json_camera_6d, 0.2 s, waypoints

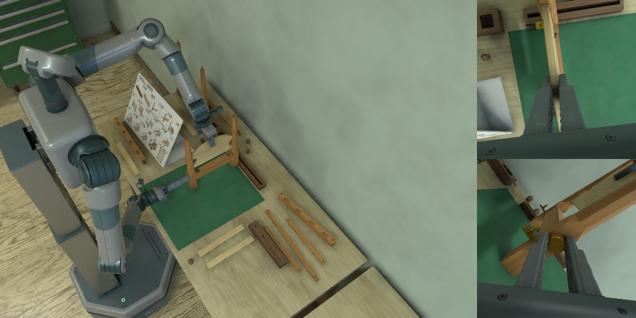R -249 92 1915, 83 -44 35, 38 -2 -93, 25. L -123 -72 1835, 15 50 85, 57 67 -49, 9. Base. Camera 2448, 2 -60 -80
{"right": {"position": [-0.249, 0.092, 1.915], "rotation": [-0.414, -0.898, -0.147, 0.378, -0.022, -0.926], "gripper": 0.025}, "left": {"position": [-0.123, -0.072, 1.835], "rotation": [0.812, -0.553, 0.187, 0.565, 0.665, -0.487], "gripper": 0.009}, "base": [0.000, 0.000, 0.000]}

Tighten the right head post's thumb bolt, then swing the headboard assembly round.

{"right": {"position": [-0.249, 0.093, 1.914], "rotation": [-0.105, -0.732, -0.673, 0.551, 0.521, -0.652], "gripper": 0.000}, "left": {"position": [-0.123, -0.072, 1.836], "rotation": [0.812, -0.553, 0.189, 0.566, 0.665, -0.488], "gripper": 0.000}, "base": [0.000, 0.000, 0.000]}
